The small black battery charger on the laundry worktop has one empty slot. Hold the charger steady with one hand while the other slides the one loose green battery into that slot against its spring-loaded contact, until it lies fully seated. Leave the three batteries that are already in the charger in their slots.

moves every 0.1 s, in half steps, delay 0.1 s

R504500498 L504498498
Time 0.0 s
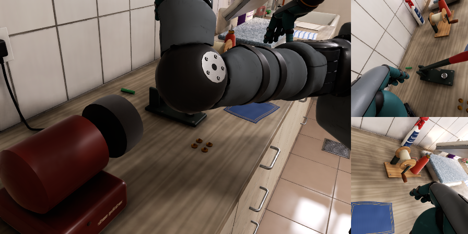C529 R577555459500600500477500597096t515488623i521606624m504606625r487607622l472604602e649504451 L507536405500600500523500403096t515512623i521394624m504394625r487393622l472396602e507530331

L502500499
L496504502501494497500
L488508507500486491500e493504508
L478516509498478488500e489508513
L469524514498470483500e488508516
R502498499 L460532519498460479500e486512516
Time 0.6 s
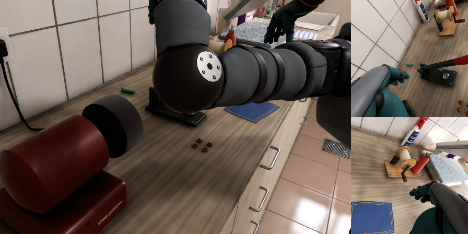C529 R577555459500600500477500597096t515488623i521606624m504606625r487607622l472604602e649504452 L503539407508600500536497407096t515512623i521394624m504394625r487393622l472396602e505531333

L453542523495452478500e483512523
L448552525492446477500e480516526
L445562525491442478500e479518529
L441570525490438481500e480516531
L440576523487434484500e480518531
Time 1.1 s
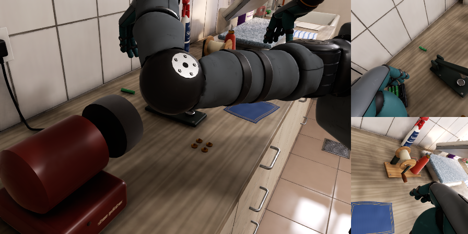C529 R577555459500600500476500597096t515488623i521606624m504606625r487607622l472604602e649504451 L490551414529596502570480431096t515512623i521394624m504394625r487393622l472396602e501535339

L439582517485430490500e480516535
L440584511485432497500e481510537
L440584507484434504500e482510534
L444578500483438511500e485510535
Re498504501 L447570494486442516500e487510536
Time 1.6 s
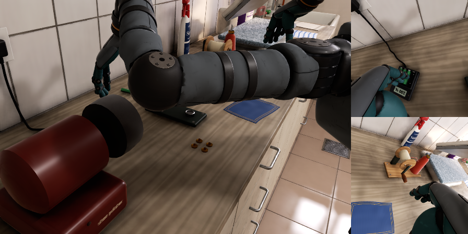C529 R577555459500600500477500597096t515488623i521606624m504606625r487607622l472604602e649504451 L471576419532594510595469496096t515512623i521394624m504394625r487393622l472396602e496539350

L450560490488448520500e487506532
L453550489488454524500e490504532
L459540486490462524500e491504530
L466530487492470523500
L473520487495476521500
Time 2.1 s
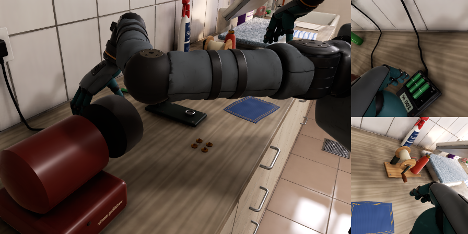C529 R577555459500600500477500597096t515488623i521606624m504606625r487607622l472604602e649505451 L457591417508599508591489540096t515512623i521394624m504394625r487393622l472396602e494541358

L481512490497484515500
L490506494497490511500
L496502497
hold
hold
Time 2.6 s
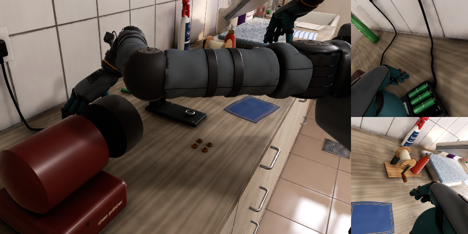C529 R577555459500600500477500597096t515488623i521606624m504606625r487607622l472604602e649505451 L452594415497600506586500551096t515512623i521394624m504394625r487393622l472396602e493541360

L504498498
hold
hold
hold
L505496497
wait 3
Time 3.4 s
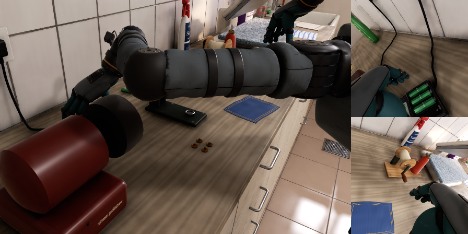C529 R577555459500600500477500597096t515488623i521606624m504606625r487607622l472604602e649505451 L452594415497600506586500551096t515512623i521394624m504394625r487393622l472396602e493541359

Rt505503501i500503499
Rt534524502i501513494m500508499r500503499
Rt557554489i503522488m500522494r499512496l498504497
Rt554581469i505532477m500536486r497525488l494507495
Rt517589453i505526479m500533484r496528483l491513489
Rt486568460i503515486m501521486l490516486
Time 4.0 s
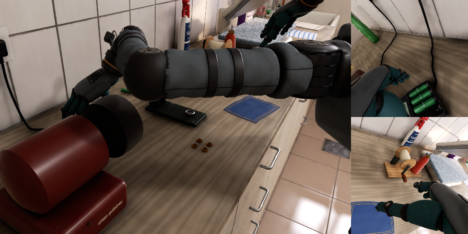C529 R577555459500600500477500597058t579565598i525636606m504641614r485630611l467609599e649505451 L452594415497600506586500551096t515512623i521394624m504394625r487393622l472396602e493541359

Rt478538477i501506493m501512489r498510492l493512489
Rt488514491i500504496m500507493r499508492
Rt493505498r499507493l499503497
Rl500500499 L502506499
Ri500503496 L500518500
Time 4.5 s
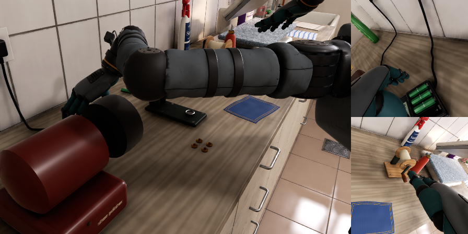C529 R577555459500600500477500597029t557603575i526642600m504653602r483645598l461620589e649505451 L452595415497600506586500551096t515512623i521394624m504394625r487393622l472396602e493541359

Rt501500500 L501528502
Rt501500500i501504495l499504495 L501530502501498502500
Ri501504496 L501524502
L502518499
Rt499501500i500502498 L504514498t500498500i500501500m500501500r500502500l500501501
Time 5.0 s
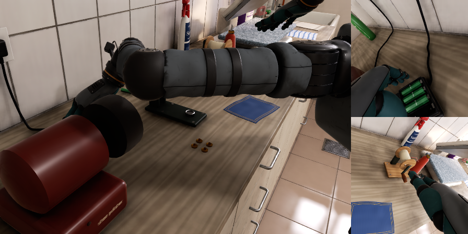C529 R577555459500600500477500597031t557603574i527645596m504653602r482645597l461620589e649505451 L452602416496600506586500551096t515512623i521394624m504394625r487393622l472396602e493542361

Ri500499501 L502512499t500492502i500504501m500502500
L502508499t500496501i500503501m500503500
Rt501500500i500500499 Lt500501500i500500501m500501500
Rt499500500i500501498
Rt499500500 Lt500496500i500504500m500503500r500503500
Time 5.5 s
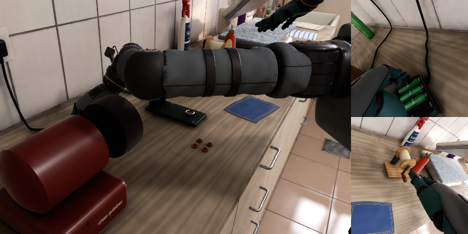C529 R577555459500600500477500597029t557603574i527642599m504653602r482645597l461620588e649505451 L452604416496600506586500551096t515510624i521397625m504396625r488395622l472397603e493542362

Rt501500500i500502497 Li500510500m500509500r500508500l500505502
Rt501500500 Lt500494500i500509500m500511500r500511500l500507504
Rt499501500i500503497 Lt500495500i500497499m500505500r500505500
Rt499500500 Lt500499500i500492499r500505500l500505503
Ri500503497 Lt500492501i500502500m500501500r500503500l501504502
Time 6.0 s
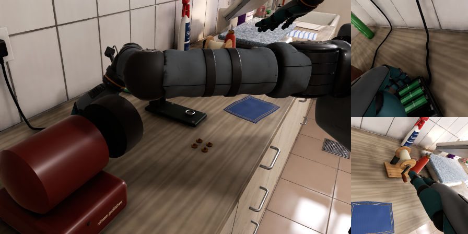C529 R577555459500600500477500597029t556604574i526643598m504653602r482645597l461621588e649505451 L452604416496600506586500551086t515503624i521399626m504404625r488405622l472404607e493542362

Ri500502497
Lt500492501m500502500r500502500
Lt500493501i500503500m500503500r500503500l500502501
Ri501501498 Lt500493501m500504500
Ri501501498 Lt500492500i500503500r500501500
R503502496 Lt500491500r500501500
R499520485501494502500 L509500500500496500500t500489500i500503500m500503500r500502500
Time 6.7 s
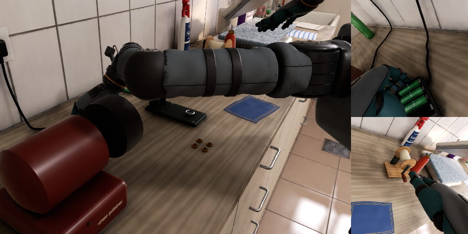C529 R577555459500600500477500597029t556604574i527641600m504653602r482645597l461621588e649505451 L452604416496600506586500551079t515500624i521407626m504406625r488408621l472409608e493542362

R495542469501488502500 L514500501500490500500t500487501i500505501m500505500l500501500
R489562454504480503500 L525500505500484500500t500487501i500507501m500506500l500502501
R482574444505474504500 L532500508500478500500t500486500i500508500m500507500
R479578439505472504500 L534500509500476500500t500485500i500509500
R473576437505470504500 L534500509499476498500t500484500
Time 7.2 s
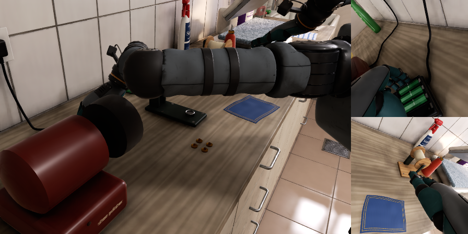C529 R573571448498600503460497592029t556604574i527641600m504653602r482645597l461621588e642511454 L457604417495600505578501563075t516498625i521407626m504407625r488407621l472410609e492543366

R467572434506468506500l500499501 L536500508501476497500t500482500i500510501m500506501r500504500l500501500
R463568434506466506500l500502497 L536500508502476499500t500481500
R456566435506462506500e438554503 L536500508500478500500t500480499i499511500m500507500
R450560436506458506500e448582509 L534502509500478500500t500478499
R441554441506456508500e456602507 L534500509502476499500t500477499i499512500m500508500r500505500
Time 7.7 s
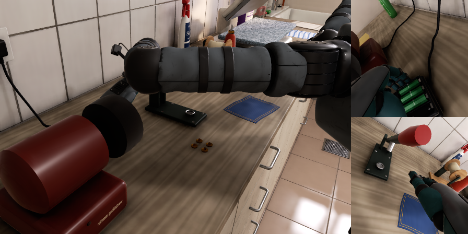C529 R563588433492600506435490575029t556604574i527641600m504653602r482645597l461620589e629520455 L464604419494600504564501577075t516498625i521408626m504407625r487407621l472412609e492544372

R433548447506454508500e467608502 L535500506502476499500
R428542454506450508500l499502497e478598496 L528500506502482499500t500475499i500513501e502504512
R425536465508448507500e486586491 L520500503502488499500t500474498i500514500m500509500e500500513
R423530482508448507500e494576489 L512500501t500472498i500515500r500505501
R424528497508448507500e502568490 L507500501499498498500
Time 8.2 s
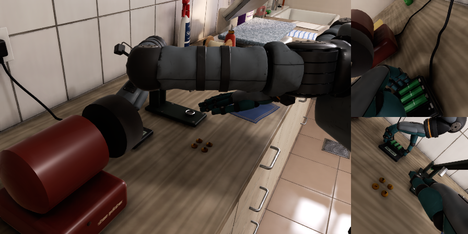C529 R541603418483598506407482533029t556603574i527641600m504653602r482645597l461620588e619550454 L471604421493600503548500587075t516497624i521408625m504407625r487407621l472411609e492544377

R431526511506452508500e502552490 Lt500470497i499516500m500510500
R443522521506458506500e496538488
R459516524506468506500e498524492
R474512523503480505500e496516493 L504500498
R488504516500490504500
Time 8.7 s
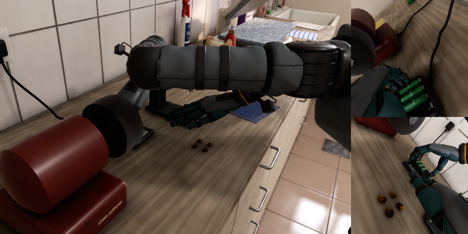C529 R525609421477597504403477495029t556603574i527641600m504653602r482645597l461620588e619558452 L472604421494600502548501588074t516497624i521408625m504407625r487407622l472411609e492544378

hold
hold
hold
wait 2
R504500500
R506498499
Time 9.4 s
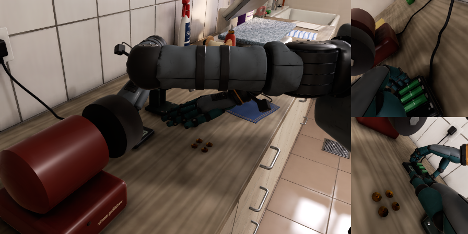C529 R523609423475597503403476491029t556603574i527641600m504653602r482645597l461621588e619559452 L472604421494600502548501588074t516497624i521408625m504407625r487407622l472411609e492544378

R505498497
hold
hold
R482506496e481512485
R463512495500502500500e466528470 Lt499470497r501504500
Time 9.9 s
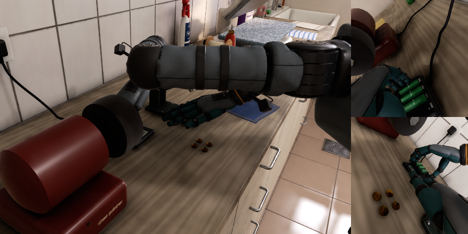C529 R521610423475597503403476491029t556603574i527641600m504653602r482645597l461621588e618561451 L472604421494600502548501588074t516497624i521408625m504407625r487407622l472411609e492544378

R456514494e462532463
R460514494e465526464
R478512496e478518475
R495510498
R502512499
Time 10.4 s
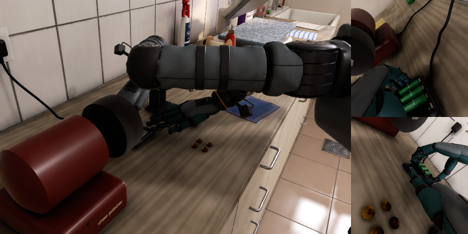C529 R513613422476597503403476492029t556603574i527641600m504653602r482645597l461621588e612566444 L472604421494600502548501588074t516497624i521408625m504407625r488407622l472411609e492544378

R504510498
R504504498
hold
hold
Rl500499500
R504502498
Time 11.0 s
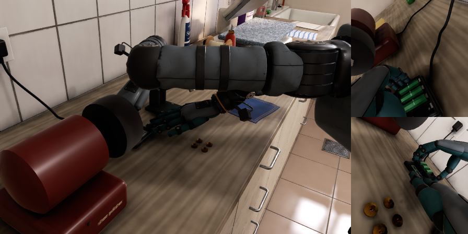C529 R513615422475597503403476492029t556603574i527641600m504653602r482645597l461621588e612567444 L472604421494600502548501588074t516497624i521408625m504407625r488407622l472411609e492544378

Rl500502497
R504502498l499504495
R504502498
Rm500501498
hold
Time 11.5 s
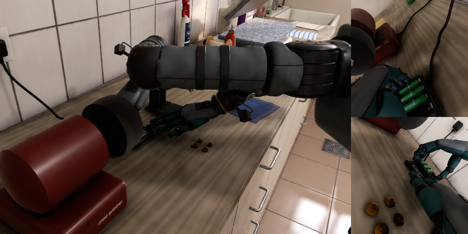C529 R513616422475597503403476492029t556603574i527641600m504654601r482645597l461620589e612568444 L472604421494600502548501588074t516497624i521408625m504407625r488407622l472411609e492544378

Rm501500499
Rm500499501
hold
R504502498
R502504499
R502506499m500499502
R504506498
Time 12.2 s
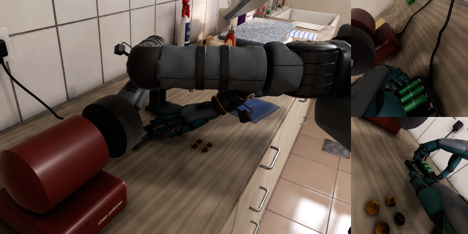C529 R513617422475597503403475492029t556603574i527641600m504655600r482645597l461620588e612568443 L472604421494600502548501588074t516497624i521408625m504407625r488407622l472411609e492544378

R504504498
Rm501498503
Rm501498502
hold
R504502498m501496504
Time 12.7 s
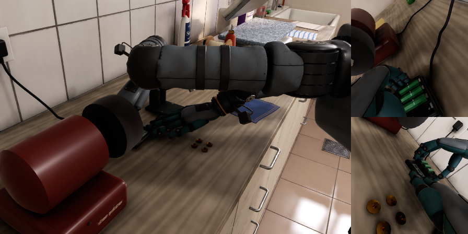C529 R513617422474597503404475492030t556603574i527641600m504656600r482645597l461621588e612569443 L472604421494600502548501588074t516497624i521408625m504407625r488407622l472411609e492544378

Rm501496504
Rm501497503 Lt499477499i500512501m500508500r500503500
Rm501496504 L504500498t500492500i500504500m500503500r500501500
Rm501498502 Lt500501500i500499500m500499500r500499500
Rm501496503 Lt500501500i500499500r500499500l500498500
Rm501497501 Lt500502500i500498500m500498500r500498500l500497499
Rm501496503 Lt500502500i500498500m500497500r500497500l500497499
Rm501498500 Lt499506500i500495500m500494500r500494500l500494498
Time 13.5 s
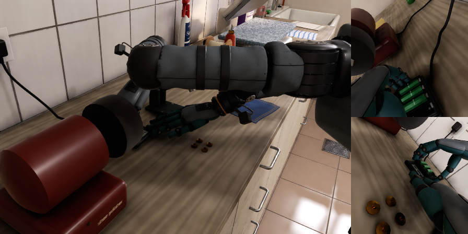C529 R513617422474596503404474492030t556603574i527642600m504655600r482645597l460621588e612569443 L472604421494600503548501588079t516500624i521405625m505405624r488405622l472409609e492544378

R504504498m500497502 Lt499511499i499493500m499488500r500492500l500489495
Rm500498500 Lt499511498r500493500
Rm500496503l500499501 Lt499507498i500497500m500496500r500497500
Rm501495505l500502497 Lt500501500i500499500m500502501
R505502497 Lt500498501
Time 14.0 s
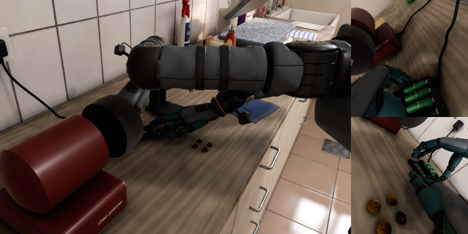C529 R513618422475597503403475492030t556603574i527642599m504655597r482645597l461620589e612569443 L472604421494600503548500588096t515512622i521397625m504394625r488396622l472398604e492544377

Rm501495507
hold
Rm501494508
hold
R504504500501500497500m501494508 L502496499
L502494499
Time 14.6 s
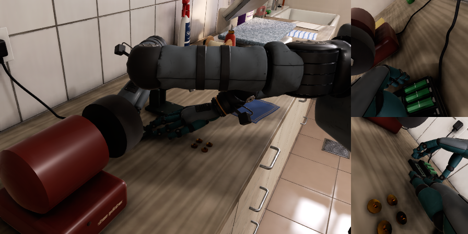C529 R513617422474597503404475492030t556603574i527642599m504655598r482645597l461621588e612569443 L472604421494600503548500588096t515510624i521397625m504397626r488397622l472398603e492544377

Rm501493508 L504490498
L504480498
Rm500493509 L502468499
Rm500491511e494498497 L502460499e500474500
Rm500492510e494498497 L504460498e501462502
